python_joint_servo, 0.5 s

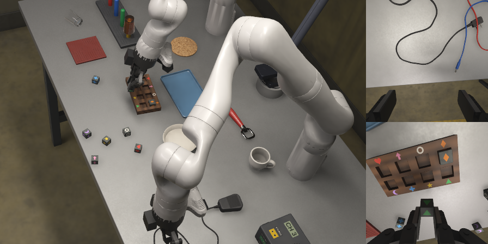R joints 25 37 -21 104 42 40 89, 482 -74 941, 25 -8 -96, 29 96 0, 19. L joints 8 44 43 80 -31 68 -141, 583 475 1006, 0 0 -100, 0 100 0, 85. Camera 879 968 2173, -31 -54 -78, -93 36 12
right.servo_j([0.436, 0.653, -0.365, 1.819, 0.739, 0.697, 1.555])
right.gripper.move(0.019)
left.servo_j([0.131, 0.766, 0.746, 1.399, -0.532, 1.182, -2.466])
left.gripper.move(0.085)

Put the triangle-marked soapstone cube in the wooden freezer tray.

right.servo_j([0.523, 0.677, -0.371, 1.855, 0.805, 0.627, 1.615])
right.gripper.move(0.009)
